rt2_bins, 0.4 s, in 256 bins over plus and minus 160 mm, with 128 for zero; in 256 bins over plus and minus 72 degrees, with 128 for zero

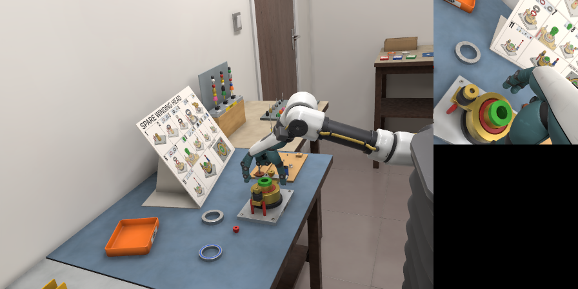R 465 -310 87, 1 0 -100, 99 -15 1, 86, tips 15 -4 124, 24 97 126, 6 97 125, -10 40 66, -21 39 59. Base. Camera 249 582 567, 33 -87 -37, -94 -31 -13

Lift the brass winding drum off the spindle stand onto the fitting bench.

0 128 128 107 128 128 128 78 128 138 128 128 119 128 128 117 128 128 128 128 128 128 128 128 128 128
